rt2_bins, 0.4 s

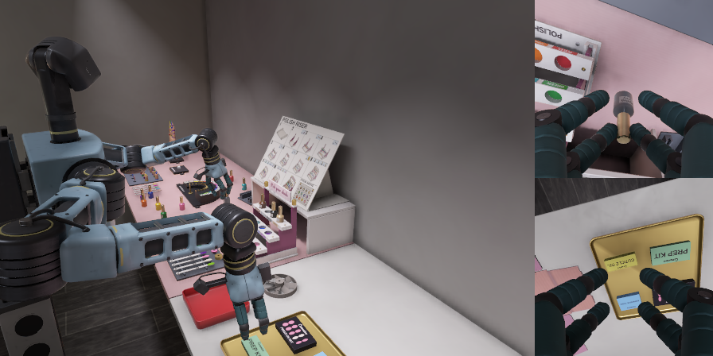R 265 -505 940, 12 -4 -99, 34 94 0, 28, tips 19 -22 131, 19 22 131, -19 22 131, -19 -22 131. L 554 166 935, 25 5 -97, -19 98 0, 26, tips 18 21 131, 19 -21 131, -19 -13 132, -19 13 132. Base. Camera -46 -1023 1458, 53 78 -33, 82 -57 -1

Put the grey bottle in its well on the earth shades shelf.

0 128 128 128 128 128 128 192 128 128 128 128 128 128 128 128 128 128 128 128 166 49 139 127 127 143 197 128 128 128 128 128 128 128 128 128 128 128 128 128 128 128
